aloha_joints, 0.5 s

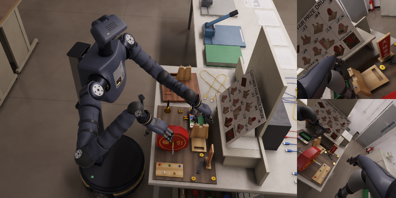R joints 46 69 -16 128 77 -93 30, 442 -301 408, 0 0 -100, 97 26 0, 96, tips 15 -12 123, 21 106 124, 4 106 125, -13 107 122, -28 104 102. L joints 47 5 -45 83 5 -93 55, 629 42 193, 0 0 -100, -97 -24 0, 72, tips 15 12 123, 15 -106 124, 6 -44 74, -10 -40 66, -21 -39 59. Torso joints 758. Base. Camera 634 -1111 1535, -20 66 -73, 95 31 2
[0.817, 0.093, -0.785, 1.454, 0.094, -1.619, 0.952, 0.75, 0.015, 0.012, 0.123, 0.015, -0.106, 0.124, 0.006, -0.044, 0.074, -0.010, -0.040, 0.066, -0.021, -0.039, 0.059, 0.805, 1.203, -0.273, 2.235, 1.352, -1.622, 0.521, 1.00, 0.015, -0.012, 0.123, 0.021, 0.106, 0.124, 0.004, 0.106, 0.125, -0.013, 0.107, 0.122, -0.028, 0.104, 0.102, 0.758, 0.000, 0.000, 0.000]

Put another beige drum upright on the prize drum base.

[0.761, 0.098, -0.804, 1.402, 0.063, -1.521, 0.969, 0.75, 0.015, 0.011, 0.123, 0.015, -0.106, 0.124, 0.006, -0.043, 0.073, -0.010, -0.040, 0.066, -0.021, -0.039, 0.060, 0.806, 1.203, -0.273, 2.236, 1.352, -1.623, 0.521, 1.00, 0.015, -0.012, 0.123, 0.021, 0.106, 0.124, 0.004, 0.106, 0.125, -0.013, 0.107, 0.122, -0.028, 0.104, 0.102, 0.758, 0.000, 0.000, 0.000]
